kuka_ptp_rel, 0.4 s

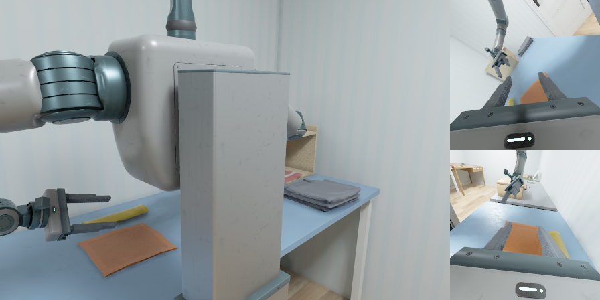R joints 27 69 -56 116 -43 43 -92, 417 -179 202, 0 94 -33, 100 0 0, 73. L joints 75 57 -135 128 37 22 140, 320 72 186, -4 -97 -23, -72 19 -67, 75. Torso joints 831. Base. Camera -522 437 563, 69 -69 -22, -71 -71 1

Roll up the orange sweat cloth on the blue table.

R: PTP_REL {A1 0.00, A2 0.03, A3 0.00, A4 0.06, A5 -0.01, A6 -0.03, A7 0.01}
L: PTP_REL {A1 2.08, A2 -0.72, A3 -2.82, A4 -0.02, A5 3.39, A6 -0.78, A7 12.87}
